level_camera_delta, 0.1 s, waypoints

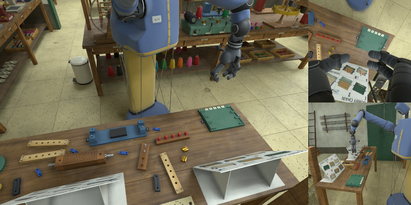R 367 520 742, 0 100 1, 87 0 49, 45, tips 0 -36 162, 15 31 160, -15 31 160. Base. Camera 880, 2 68 73, 100 -2 0

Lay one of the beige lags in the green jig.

R469521458499494500493t500502504i500494498m500494498 B500500500
